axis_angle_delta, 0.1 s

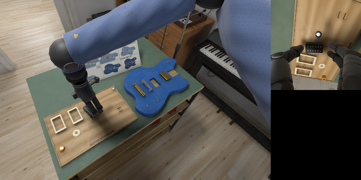R 727 107 75, 0 -1 -100, -94 -33 1, 80, tips 0 -52 177, 15 50 178, -15 51 178. Base. Camera 328 86 699, 51 -30 -81, -44 -90 5

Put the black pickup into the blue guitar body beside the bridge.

position: -0.1 1.1 -0.1; rotation: 0.39 -0.23 0.89 1.7; gripper: 8.0; thumb: 0.0 0.0 0.0; index: 0.0 0.0 0.0; middle: 0.0 0.0 0.0
base: 0.0 0.0 0.0
